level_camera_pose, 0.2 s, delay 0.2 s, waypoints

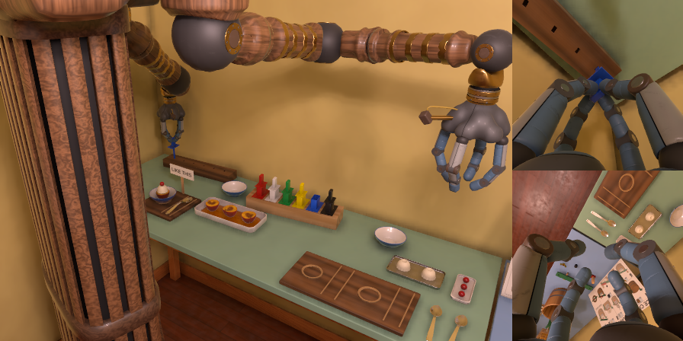R 469 427 858, 0 100 0, 72 0 70, 55, tips 0 -37 179, 27 0 179, 0 37 179, -27 0 179. L -394 753 1922, 0 100 0, -48 0 -87, 17, tips 0 17 177, 12 0 178, 0 -19 178, -12 0 178. Base. Camera 898, 0 43 90, 100 -1 0
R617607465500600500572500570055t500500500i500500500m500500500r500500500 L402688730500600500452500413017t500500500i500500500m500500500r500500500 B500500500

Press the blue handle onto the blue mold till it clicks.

R617607465500600500572500569055i499500500 L407671728500600500452500412002t500469477i456499460m500544464r544500460
